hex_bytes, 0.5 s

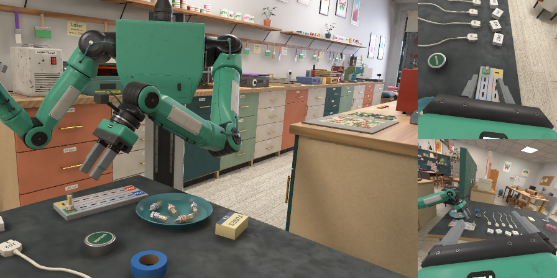R -596 23 921, 71 7 -70, -63 -36 -68, 110. L -255 254 749, -47 78 -42, -66 0 75, 45. Camera 351, 1 22 98, 100 -5 0

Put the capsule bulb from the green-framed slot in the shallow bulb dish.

8008007FF80080080000080B8018A1800800800981
